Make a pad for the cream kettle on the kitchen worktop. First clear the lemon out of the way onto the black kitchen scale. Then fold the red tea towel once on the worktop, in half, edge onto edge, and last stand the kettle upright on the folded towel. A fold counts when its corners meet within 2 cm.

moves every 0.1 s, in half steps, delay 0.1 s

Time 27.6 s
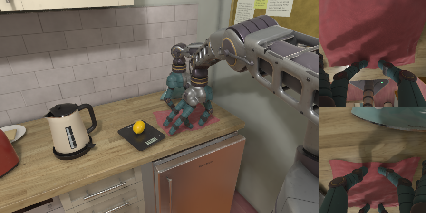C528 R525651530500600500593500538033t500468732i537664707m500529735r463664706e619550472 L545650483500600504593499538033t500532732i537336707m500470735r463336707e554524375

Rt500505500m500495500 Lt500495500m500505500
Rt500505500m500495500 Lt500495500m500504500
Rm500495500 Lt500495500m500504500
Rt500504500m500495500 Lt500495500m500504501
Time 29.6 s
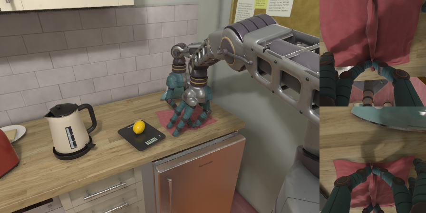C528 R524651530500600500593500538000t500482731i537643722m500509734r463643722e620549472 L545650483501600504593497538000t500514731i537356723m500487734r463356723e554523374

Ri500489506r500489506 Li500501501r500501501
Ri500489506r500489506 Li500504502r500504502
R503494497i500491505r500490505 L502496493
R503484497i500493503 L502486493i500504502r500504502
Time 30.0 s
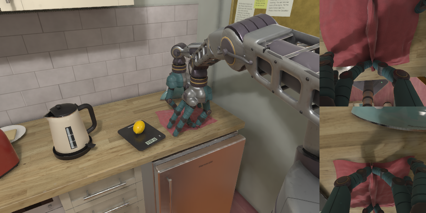C528 R524651530500600500593500538000t500482731i537629730m500509734r463629730e620549472 L545650483501600504593497538000t500514731i537360725m500487734r463360725e554523374

R499466496 L499466493501500501500i500506503r500506503
R493444493 L495442491503500503500i500507503r500507504
R482424487 L483424485503500503500i500506503r500506503
R468416481e472470502 L468416481504500502500i500506503r500505502
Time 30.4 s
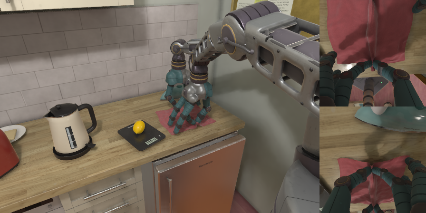C528 R524645530501600500593499538000t500482731i537624732m500509734r463625732e620546472 L544643483500600506593498538000t500514731i537367729m500487734r463367729e553516373

R455412479e462472503 L457412478504500502500i500507503
R453412476 L451412475503500503500i500505502r500504502
R451408477499500501500 L454408478504500504500i500504502r500505502
R453410476 L454412475i500502501r500505502
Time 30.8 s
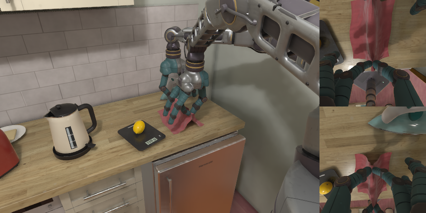C528 R515627526501600501593499538000t500482731i537624732m500509734r463625732e615538473 L535626479498599510593499538000t500514731i537374731m500487734r463372731e549499367

R457416478 L458418476503498503500
R459422481e452478499 L461424479503498503500
R471442484e460488499 L471440484
R479460487 L481458488500500503500
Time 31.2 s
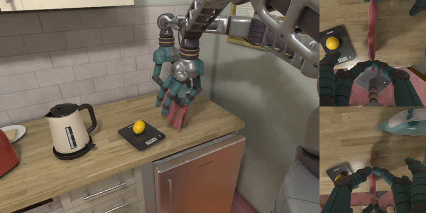C528 R506611522500600500593500537000t500482731i537624732m500509734r463625732e607530473 L527610475495599513592499538000t500514731i537376732m500487734r463376732e545486359

R493480493 L490478493
R499490496
hold
R500496497
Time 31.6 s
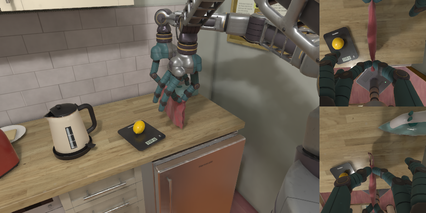C528 R504608521500600500593500537000t500482731i537624732m500509734r463625732e605528472 L524607474495599513592500538000t500514731i537376732m500487734r463376732e544482357

hold
hold
hold
hold
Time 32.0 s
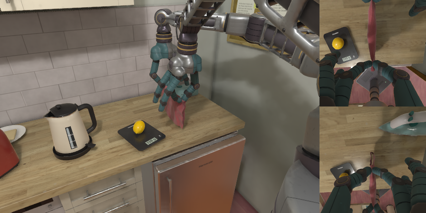C528 R504608521500600500593500538000t500482731i537624732m500509734r463625732e604528472 L524607474495599513592500538000t500514731i537376732m500487734r463376732e544483358

R504496496 L504498496
hold
hold
hold
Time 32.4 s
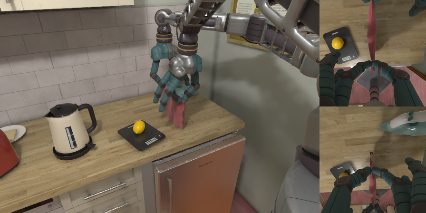C528 R504608521500600500593500537000t500482731i537624732m500509734r463625732e605528472 L525607474495599513592500538000t500514731i537376732m500487734r463376732e544483358

hold
hold
hold
hold
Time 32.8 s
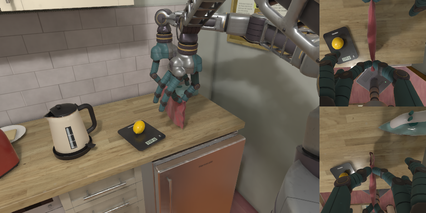C528 R504608521500600500593500537000t500482731i537624732m500509734r463625732e605528472 L525607474495599513592500538000t500514731i537376732m500487734r463376732e544483358

hold
hold
R510500502 L510500499
R521506505 L520508503
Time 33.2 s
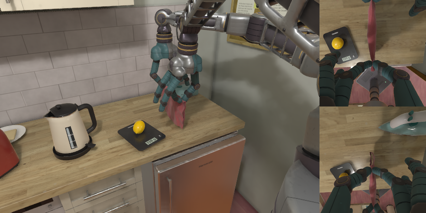C528 R504608521500600500593500537000t500482731i537624732m500509734r463625732e605528472 L525607474495599513592500538000t500514731i537376732m500487734r463376732e544483358

R539520512 L539520512
R553530518 L553530518
R563538523 L563538523
R563542523 L562544521
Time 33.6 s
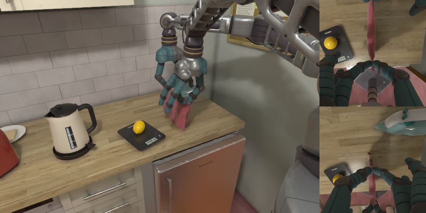C528 R512614525500600500593500538000t500482731i537624732m500509734r463625732e610529473 L533612477495599512592500538000t500514731i537376732m500487734r463376732e548486361

R562546521 L562546521
R560548520e534538501 L559550521
R557550520 L559550521e526558530
R557552520 L556554518
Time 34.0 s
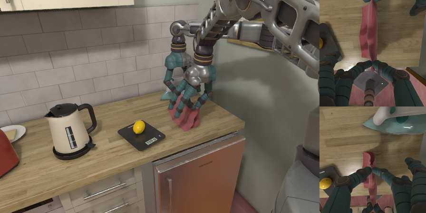C528 R524624529500600500593500538000t500482731i537624732m500509734r463625732e620534472 L545623482494599512592501538000t500514731i537376732m500487734r463376732e555494367

R556558518 L555556517
R552554520 L552556517
R549554517 L551554515
R546552517 L545554515
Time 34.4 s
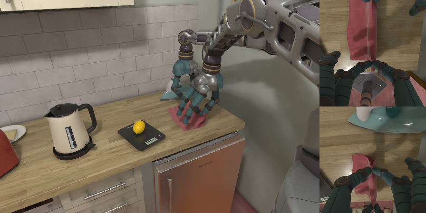C528 R535636534500600499593500538000t500482731i537624732m500509734r463625732e627540472 L556635487494599512592501538000t500514731i537376732m500487734r463376732e561504371

R541544514 L541546514
R536538512 L535540511
R528528506 L528528506
R520518503 L520520503
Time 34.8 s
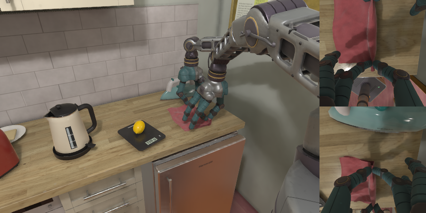C528 R543646537500600499593501538000t500482731i537624732m500509734r463625732e632545471 L563645490494599512592501538000t500514731i537376732m500487734r463376732e567514375

R511506500 L510508499
hold
L500494497
hold
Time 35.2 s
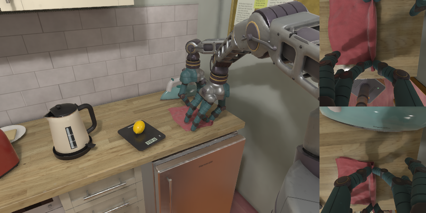C528 R545648538500600500593500538000t500482731i537624732m500509734r463625732e634546470 L565647491494599512592500538000t500514731i537376732m500487734r463376732e568517376

hold
hold
hold
R499494499
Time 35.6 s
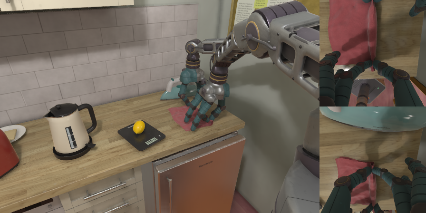C528 R545648538500600500593500538000t500482731i537624732m500509734r463625732e634546470 L565647491495599513592500538000t500514731i537376732m500487734r463376732e568517376

L499496496
hold
hold
hold
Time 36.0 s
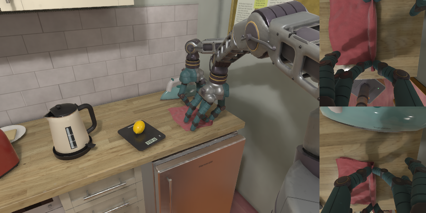C528 R544648538500600500593500538000t500482731i537624732m500509734r463625732e633546471 L565647491495599513592500538000t500514731i537376732m500487734r463376732e568516376

Ri500501500m500469483 Lt500479490
Rt500514494i500511495m500480489r500510495 Lt500487494i500490495m500522489r500490495
Rt500499498i500527485m500501497r500525486 Lt500504498i500478488m500501497r500478488
Rt500489500i500530482m500516500r500529482 Lt500515500i500472483m500487500r500465477
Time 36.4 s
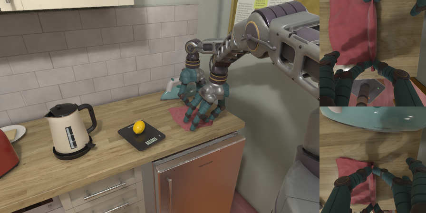C528 R544648538500600500593500538000t500482731i537631729m500510733r463630730e633546471 L565647491495599513592500538000t500514731i537370730m500487734r463370730e568516376

Rt500486501i500525483m500519501r500525483 Lt500517501i500475483m500484501r500472480
Ri500516487m500517503r500517487 Li500481485
Rt500495501m500507501r500510492 Lt500506501m500494501r500492494
R500496497m500501501 Li500494495
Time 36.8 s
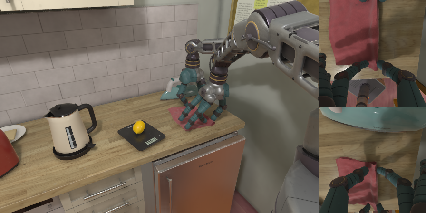C528 R544648538500600500593500538030t500470732i537662709m500528734r463661709e633546471 L565647491495599513592500538029t500530732i537340710m500473734r463338708e568516376

hold
Lr500501501
hold
hold
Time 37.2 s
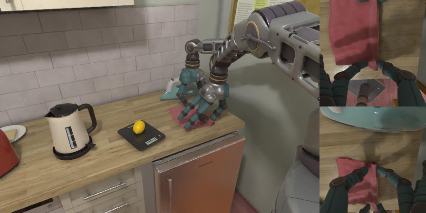C528 R544648538500600500593500538031t500469732i537664706m500528735r463664707e633546471 L565647491495599513592500538030t500531732i537335706m500472734r463335706e568517376

R503486497 L502486496
R503474497e497502500 L502476496
R502454496e496492501 L502454496
R502442496e491484503 L502440496
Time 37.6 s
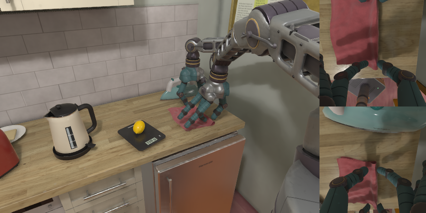C528 R544645538500600500593500537030t500469732i537664706m500528735r463664707e634545471 L565644491495599513592500538030t500531732i537336706m500472734r463336707e568515375

R500430497 L500430497
R500434497 L502434496
R500450494 L503454494
R500466497 L501468499
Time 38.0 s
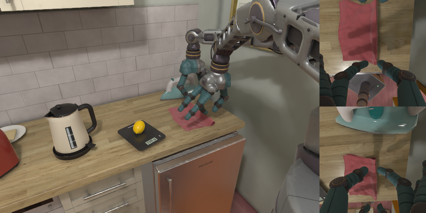C528 R544633538500600500593500537030t500469732i537664706m500528735r463664707e634539470 L565632491495599513592500538030t500531732i537336706m500472734r463336707e568507374

L500484497
R501492499
hold
R502494496
